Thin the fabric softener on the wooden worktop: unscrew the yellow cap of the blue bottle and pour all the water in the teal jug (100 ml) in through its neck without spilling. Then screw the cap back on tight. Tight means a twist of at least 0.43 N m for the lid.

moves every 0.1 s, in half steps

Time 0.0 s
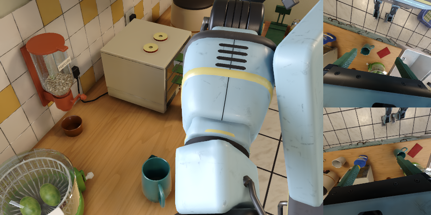C545 R550605416500600500465500406110e623572429 L527606351500600500465500406110e512572277

R500500500500500500497 L500500500500500500497
R500502503500504500500 L498504501502498499500
R499504506500512500497 L495508507503496497497
R496510511500528500500 L490516513506490495500
R494516518500544500497 L484526521511482491497
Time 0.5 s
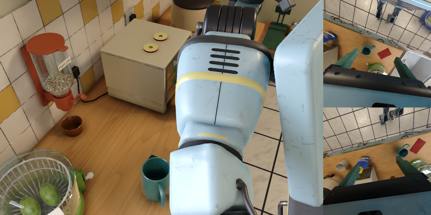C545 R550607418500600500451501413101e623572429 L525609353502600504470505405101e511573277

R493520526500562500500 L474540531517474486500e464530493
R492526532500578500497e503504503 L469550541520468484497e450546492
R491530536500590500500e498516520 L465556546525466483500
R490532542500596500497e499512514 L462556549526464481500
R491532543500598500500e499510511 L462556549524462478500
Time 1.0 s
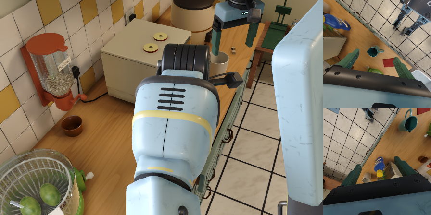C545 R548613426501600500407501464095e623573430 L517621363513596525499525403098e500583274

R493532539500596500497e498508510 L464558547524462475500
R490532539500596500500e496510514 L462558549523464474500
R489532540500598500497e495512517 L461556547521466472497
R490534542500598500500e494510512 L461556547522468470497
R491532540500598500497e495508509 L462556549520468468500
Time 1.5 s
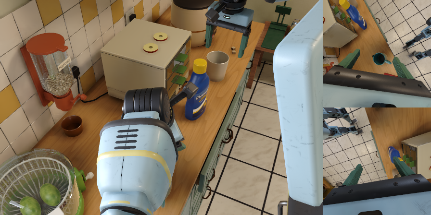C545 R545623438501600500420501560086e622576434 L505638377525582552542539418095e490596272

R490532539500596500500e492506509 L461556547519468466500
R490532539500596500497e491512515 L462554546521470465500
R491532540500598500500e490508510 L462556546519472464500
R491532540500598500497e489506506 L461556547518474462500
R489532540500598500500e487504506 L461552547517476461500
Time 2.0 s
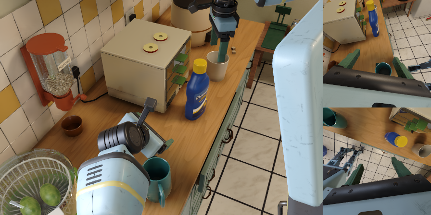C545 R543631448500600500489500599080e619578436 L496651389533563571571532438095e483616273

R490534539500598500497e483500504 L462556546516478459500
R491530540500596500500e486504509 L462550546516480459500
R491532540500596500497e483506508 L463550543516482459500
R490534542500598500500e482512512 L466546538514482463500
R489532540500598500500e479504506 L474538531510486471500e512584521
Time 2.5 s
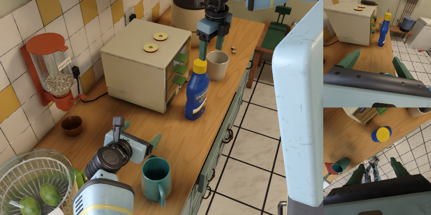C545 R540641460500600500578500562074e615580439 L485666402538537585590506457095e482642279

R491530540500598500500e479502506 L479522522509490480500
R491532540500598500500e478506508 L487518513504494486500
R490534539500596500500e475506507 L494508505502496493500
R490534539499596498497e476512512 L500504503
R491528536500590500500e476508509
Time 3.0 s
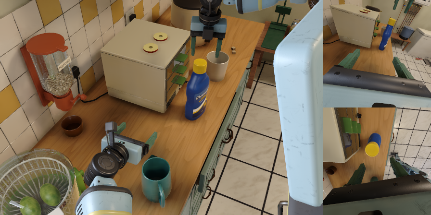C545 R538649470500600500599500485071e609581441 L482669404537531588592500461095e484651282

R492528532500580500500e477506503 L500502500
R495520525500560500500e486512509
R497512515500536500500e496514511
R498504507500518500500
R500504503500508500500
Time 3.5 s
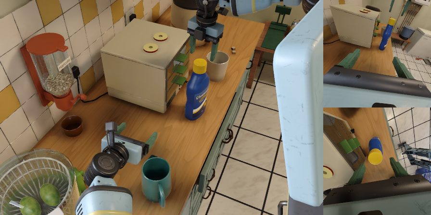C545 R537654475500600500581500441071e605584443 L482669404537531588592500461095e484651282

hold
hold
R500500500500500500500
hold
hold
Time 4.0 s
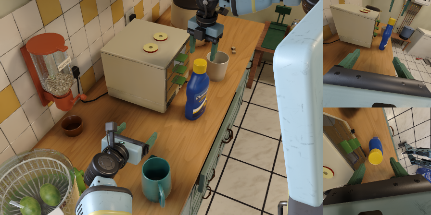C545 R537654475500600500580500440071e605584443 L482669404537531588592500461095e484651282

R498508501
R497524505
R495538507
R497548505
R497548503
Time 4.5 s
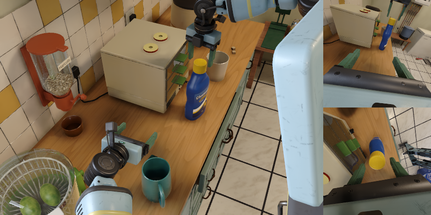C545 R536661477500600500580500440071e603586444 L482669404537531588592500461095e484651282

R500546500500500500495
R500536500
R500524500
R500512500500500500495
hold
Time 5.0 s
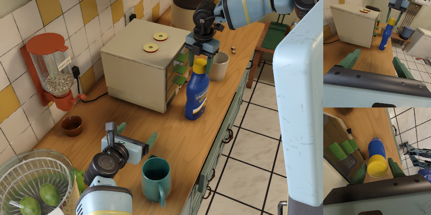C545 R536670477500600500580500440061e602588446 L482669404537531588592500461095e484651282

R500500500500500500495
hold
R500500500500500500495
hold
R500500500500500500495
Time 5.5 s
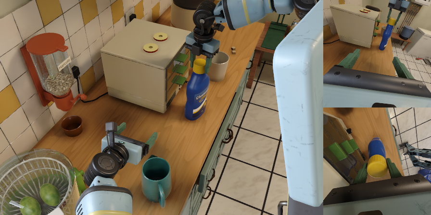C545 R536670477500600500580500440049e602588446 L482669404537531588592500461095e484651282

hold
R500500500500500500495
hold
R500492500500500500495
R500480500
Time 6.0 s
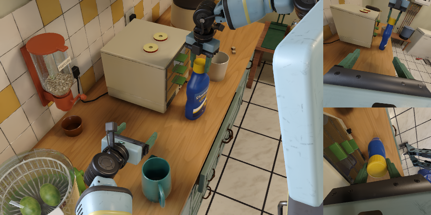C545 R536669477500600500580500440048e602588446 L482669404537531588592500461095e484651282

R492468491
R482460478500498500500
R466464458500494500500
R448474439500492500500e472492491
R439482428500490500500e469502497
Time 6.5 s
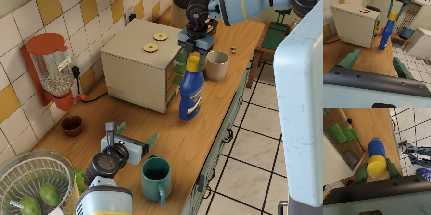C545 R527660466500600500582500443048e598585443 L482669404537531588592500461095e484651282

R438484427500490500500e466506499
R438484427500490500500e463508499
R438482427498490501500e460514501
R438484427498488501500e454522504
R438482427498490501500e448516496
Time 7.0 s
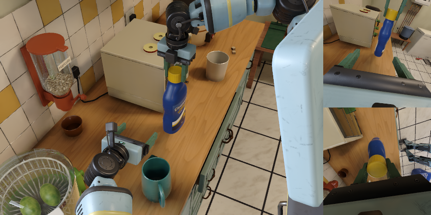C545 R511656448500600500587500451048e587588443 L482669404537531588592500461095e484651282

R438482427500490500500e445516493
R438484427500490500500e440522492
R439484428500490500500e437526489
R442486431498490501500e440530489
R456488446498492501500e451526491
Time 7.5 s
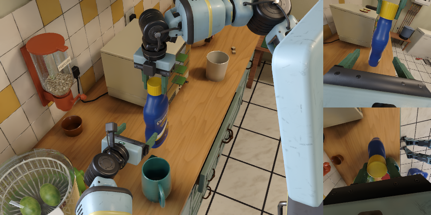C545 R493652427500600500592500460048e571594440 L482669404537531588592500461095e484651282

R471490464e470514491
R485496481500498500500e485508494
R494498492
R499500498500498500500
hold
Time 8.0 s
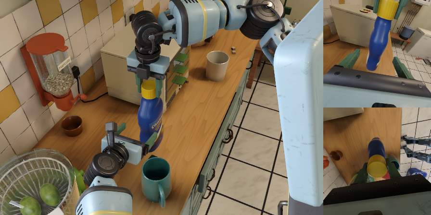C545 R490651423500600500592500462048e566596439 L482669404537531588592500461095e484651282

hold
R500500500
hold
L505500509
L512502524
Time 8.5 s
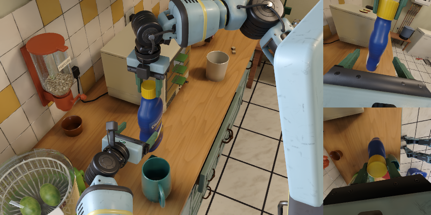C545 R490651423500600500593500462048e566596439 L483669406537531588592500461095e485651283

L517506540
L520510550
L523512554
L523514551
L519516546
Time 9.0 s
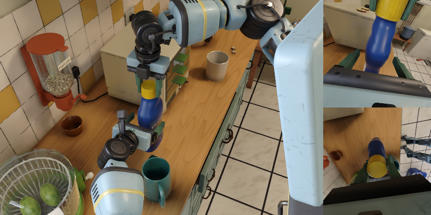C545 R490651423500600500593500462048e566596439 L488672418538531587592500461095e490652295

L517514543500500500497
L515512534
L510508522
L504504512501498502497
hold
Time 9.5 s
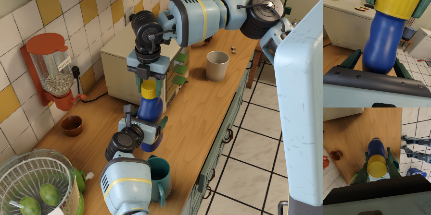C545 R490651423500600500593500462048e566596439 L492674426537530588592500461089e495654304

L500500500500500500497
hold
L500500500500500500497
hold
L500500500500500500497
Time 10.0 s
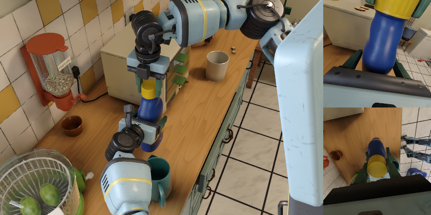C545 R490651423500600500593500462048e566596439 L492674426537531588592500461080e495654304

hold
L500500500500500500497
hold
L500500500500500500497
hold
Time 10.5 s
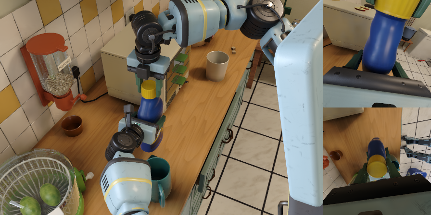C545 R490651423500600500593500462048e566596439 L491674426537531588592500461074e495654304

L500500500500500500497
hold
L500500500500500500497
hold
L502500499500500500497
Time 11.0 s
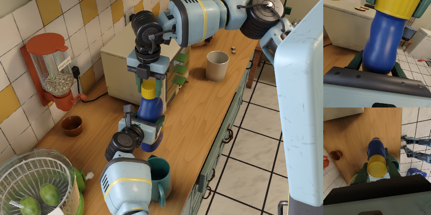C545 R490651423500600500593500462048e566596439 L491674426537531588592500461066e496654304

hold
L500500500500500500497
R498500501501492502500 L500500500
R500500500501478502500 L500500500500500500497
R500500500501450502500 L502500499
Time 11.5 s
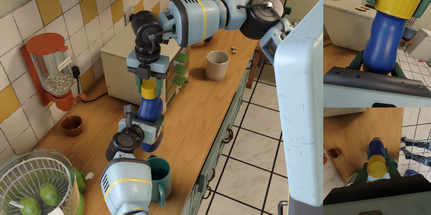C545 R490651423500600500596500472048e566596439 L491675426536530588593500462065e495654304

R500498500501420502500 L502500499500502500497
R500498500501402502500e499518511
R500498500501394502500
R498498501501392502500
R498496501503394503500e498516507
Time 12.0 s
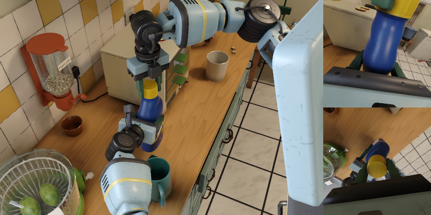C545 R491650423501600500580499560048e565599440 L491674426536530588592500462065e495654304

R498498501501394504500 L502500499
R498498501501394504500
R498496501501394504500
R498498501501394504500e497512505
R498498501501394504500
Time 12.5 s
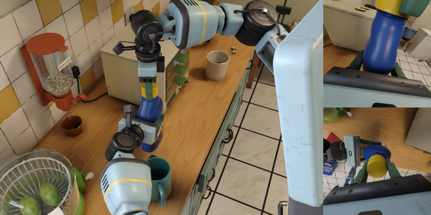C545 R491650423501600500494500600048e565603442 L491674426537531588592501461065e495654304

R498498501501394504500e495516507
R497500500501394504500
R497498500501394504500
R497494500501394504500e498510504
R499496498501394504500
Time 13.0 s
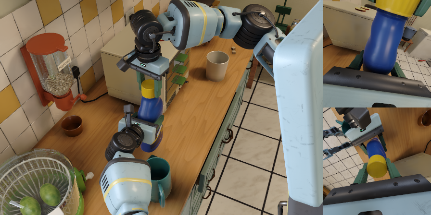C545 R491650423501600500419501558048e564606443 L491674426537530588592501461065e495654304

R497498500500394503500e506496501
R497498500500394503500
R499496498500394503500
R499498498500392503500
R499498498500392503500
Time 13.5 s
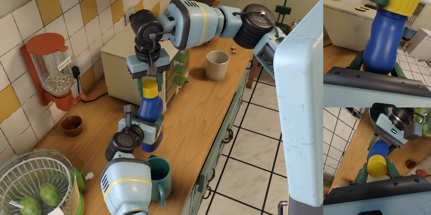C545 R491650424501600501411501454048e564606443 L491674426537530588592500461065e495654304

R499498498500394503500
R499496498500396503500
R500496500500400503500
R500498500498420501500
R500498500500446500500
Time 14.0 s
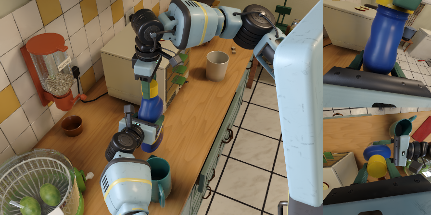C545 R490649423500600500476500403048e564606443 L492675426537531588592500461065e495654304

R500496500500470500500
R500492500
R500492500
R500496500 L500498500500500500497
Re496506501
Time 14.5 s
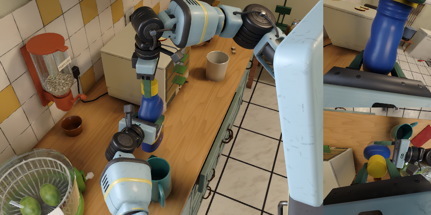C545 R490648423500600500484500401048e564606443 L492674426537531588592500461065e495654304

R500500500 L500500500
hold
hold
hold
hold
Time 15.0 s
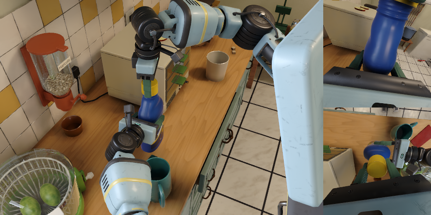C545 R490648423500600500484500401048e564607443 L492674426537531588592500461064e495654304

R500500500
R500492500
R500482500
R500466500
R503456500500502500500
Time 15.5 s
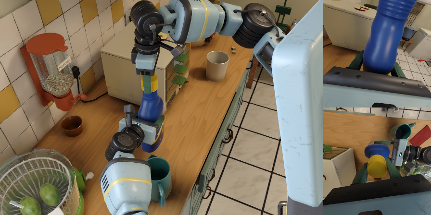C545 R490643424500600500484500401048e564605442 L492675426537531588592500461064e495654304

R514458501500508500500
R532472508500516500500
R559494516500528500500e557490529 L500500500
R583516523499540498500e578500542
R591532527499544498500
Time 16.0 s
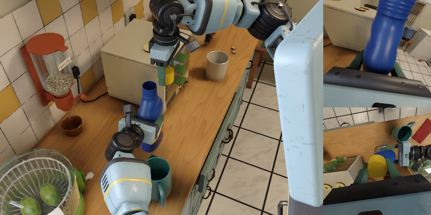C545 R502639427500600500464500407048e575602447 L491674426537531588592500461064e495654304

R589542531499546498500
R583552536499546498500
R573558539500544500500
R565568542500542500500
R558576546500540500500
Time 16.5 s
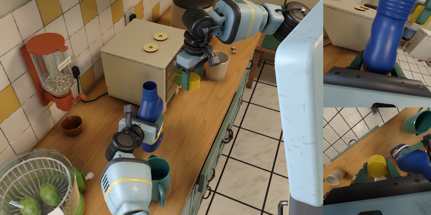C545 R525656438499600500426499432048e598611457 L492675426537531588592500461064e496654304

R552580551499538498500e561556518
R546582550500536497500
R542584551502536499500
R534584552501534502500
R527590553500530500500
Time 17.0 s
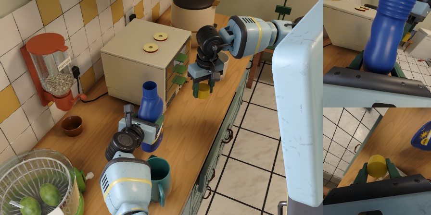C545 R537679451500600500408500460048e613625460 L492674426537531588592500461064e495654304

R523592554500528500500
R518592555500528500500
R517592553500526500500
R517592553500526500500
R517592553501526502500e498506501
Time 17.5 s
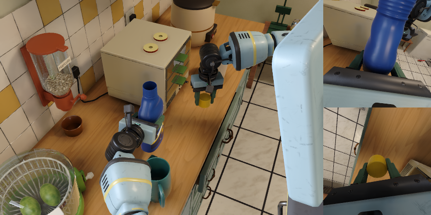C545 R542705466500600500401500485048e617631460 L492674426537531588592500461064e495654304

R515586547501524502500e488498502
R511576540500520500500e478496502
R509564527500514500500e476496502
R504554517501508502500e473494501
R502542509500504500500
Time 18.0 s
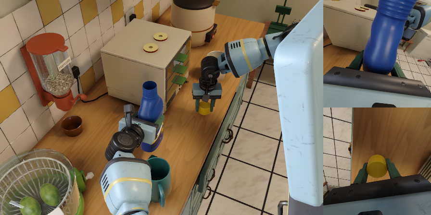C545 R545723474500600500400500499048e611630460 L492674426537531588592500461064e495654304

R501534502500502500500
R500522500e487496500
R500512500e487494500
R500504500e490496500
R500504500500500500527
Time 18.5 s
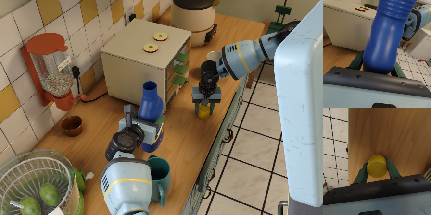C545 R545727474500600500400500499048e607629460 L492674425537531588592500461064e495654304

hold
R500504500
hold
hold
hold
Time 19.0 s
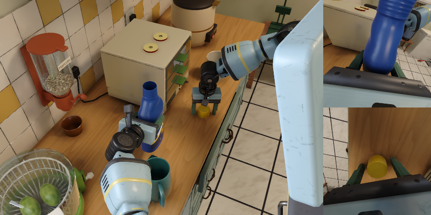C545 R545728474500600500400500499075e607629461 L492674426537531588592500461064e495654304

R500488500500500500535
R502474499
R500452497
R502440490497504503500
R503440472493512511500
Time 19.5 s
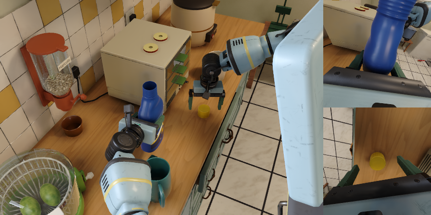C545 R545717473498600499400498502110e613628460 L492674426537531588592500461064e495654304

R507452451488520517500
R510464433483526524500
R511472419480532529500
R508478414477536532500e595594462
R502478413475534533500e580582456
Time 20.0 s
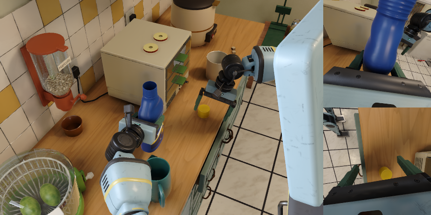C545 R547708452470594486408476532110e637646454 L492674426537531588592500461064e495654304

R494480413473532530500
R485484412470532530500
R475484409469532528500
R468486410466530528500
R462488412465526526500
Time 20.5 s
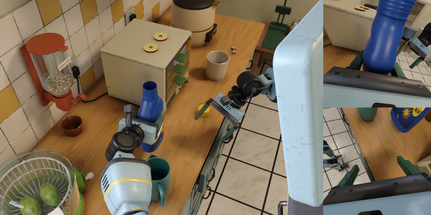C545 R542704430443579476428467562110e650662444 L492674426537531588592500461064e495654304

R457490412463526527500
R450492412462524526500
R442496413460522524500
R434498415460520524500
R429500416459516523500
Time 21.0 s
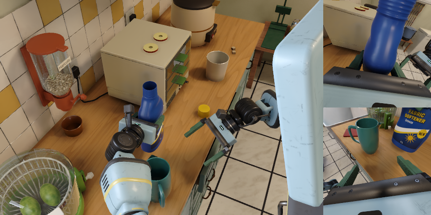C545 R527702407421552467451480585110e646678437 L492675426537531588592500461064e495654304

R429500416459514523500
R433500423462514520500
R451502442473510514500
R469502466483506508500
R486504486493504503500
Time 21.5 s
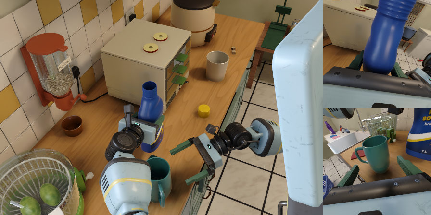C545 R512702389411528465463500593110e636702418 L492674426537531588592500461064e495654304

R495502494497502503500
hold
hold
hold
R486504496
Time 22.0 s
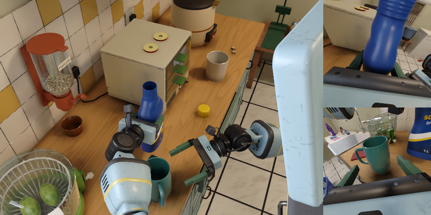C545 R511702388410527465463500593110e635703417 L492674426537531588592500461064e495654304

R471508490500502500500
R458510483500504500500
R450512479500504500500
R448514480
R452514482
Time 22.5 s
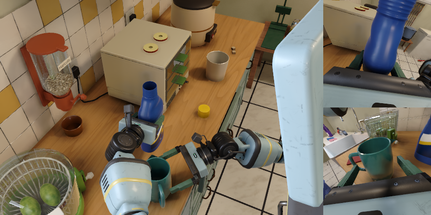C545 R499705383410527467466500594110e624711409 L492675426537531588592500461064e495654304

R453514484
R457512486500500500496
R470510488
R482506494502500499496
R492504496
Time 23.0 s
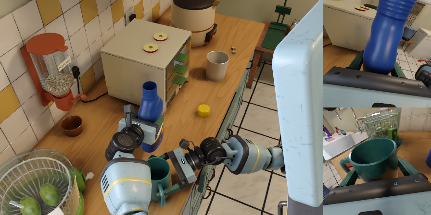C545 R491708380410528467466500594102e614714405 L492675426537531588592500461064e495654304

R499500498500500500496
R500500500
R500500500500500500496
hold
R500498500500500500496
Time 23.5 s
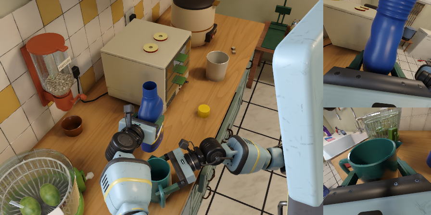C545 R490708380410528467465500594095e614714405 L492675426537531588592500461064e495654304

R500492500
R503484500
R514478504
R530478509
R548482515
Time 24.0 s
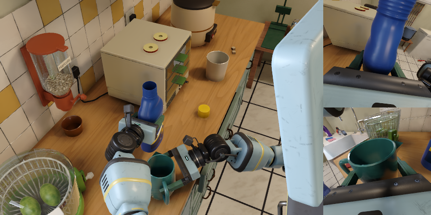C545 R495704382410528467466500594094e616713406 L491674426537531588592500461064e495654304

R558486517
R562490519
R561488518
R554478516497498500500
R545466515493494498500
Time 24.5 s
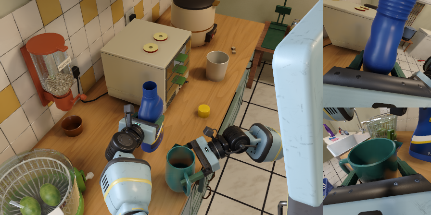C545 R511700386410528466464501593094e632707412 L492674426537531588592500461064e495654304

R533452515490490498500e522460556
R523438512487488497500e505458563
R512422511486486496500e484460567
R505412509483484495500e469460569
R500408510481482495500e462460567
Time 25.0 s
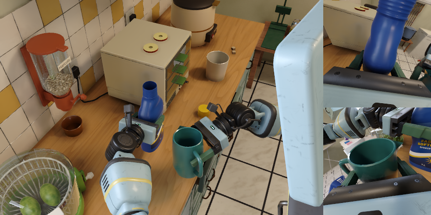C545 R515681390417526451453516587094e632696429 L492675426537531588592500461064e495654304

R500410510479480494500e458460560
R499410511481480492500e453462551
R499416511480480491500
R499422511478478489500
R499426511478478489500
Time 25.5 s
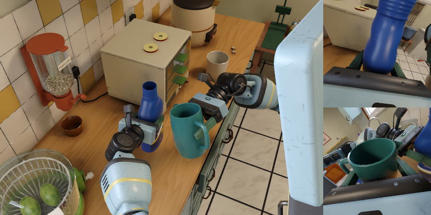C545 R515658393431522431440536571094e619686442 L492675426537531588592500461064e495654304

R499432511480478488500
R500440510481478487500 L498498501501500502500
R499448511481478487500 L495498504504500505500
R497456513480478485500 L492498506506500508500
R494462512480480485500 L491498508508500509500
